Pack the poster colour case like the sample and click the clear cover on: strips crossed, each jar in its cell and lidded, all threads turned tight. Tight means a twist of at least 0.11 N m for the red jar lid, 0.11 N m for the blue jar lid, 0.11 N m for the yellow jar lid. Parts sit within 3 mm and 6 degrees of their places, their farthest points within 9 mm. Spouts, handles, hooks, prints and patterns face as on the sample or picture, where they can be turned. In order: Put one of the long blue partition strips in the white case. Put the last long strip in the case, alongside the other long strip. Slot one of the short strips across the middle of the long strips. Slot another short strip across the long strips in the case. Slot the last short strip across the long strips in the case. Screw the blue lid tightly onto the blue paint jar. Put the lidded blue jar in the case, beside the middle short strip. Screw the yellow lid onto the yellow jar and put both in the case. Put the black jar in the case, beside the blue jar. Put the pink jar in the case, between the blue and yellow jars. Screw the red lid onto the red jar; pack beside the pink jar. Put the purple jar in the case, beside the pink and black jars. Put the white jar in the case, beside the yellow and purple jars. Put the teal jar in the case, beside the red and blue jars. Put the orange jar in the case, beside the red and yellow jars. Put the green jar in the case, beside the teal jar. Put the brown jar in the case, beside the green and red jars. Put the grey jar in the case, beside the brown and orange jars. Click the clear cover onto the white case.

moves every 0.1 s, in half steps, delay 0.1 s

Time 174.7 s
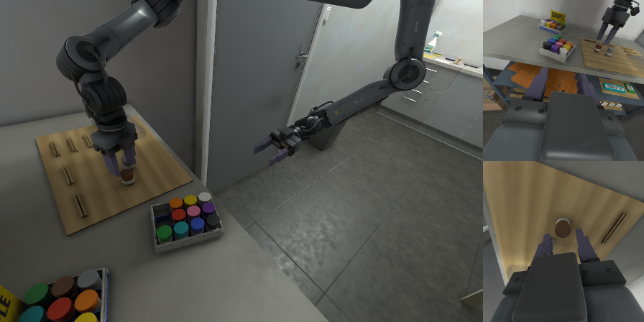C540 R430616368500600500462500408048e444523436 L531607386427521435434500575060e638544433

hold
R500510500
R502520501
R503522499
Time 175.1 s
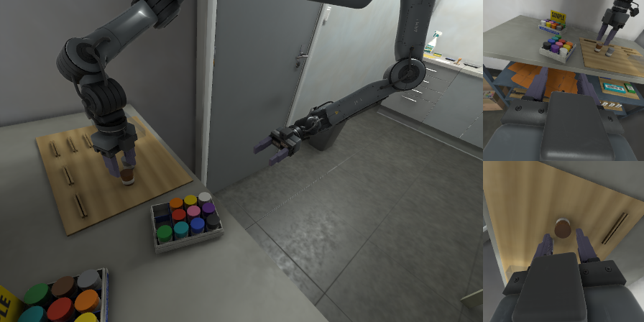C540 R430618368500600500462500408048e444523436 L531607386427521435434500575060e638544433

R500520500500502500460
R501514498500502500460
R500508500500500500460
hold
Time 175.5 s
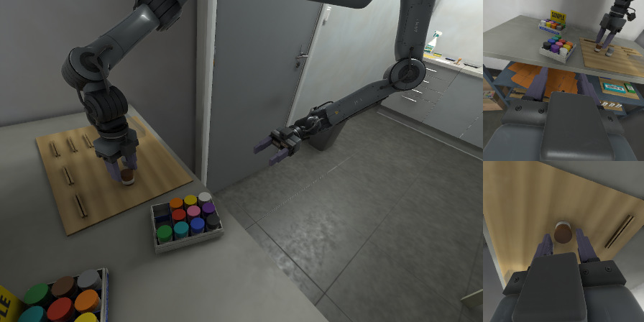C540 R431622367500600500461500408048e446524435 L531607386427521435434500575060e638544433

hold
R500500500500500500460
hold
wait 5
R500484500
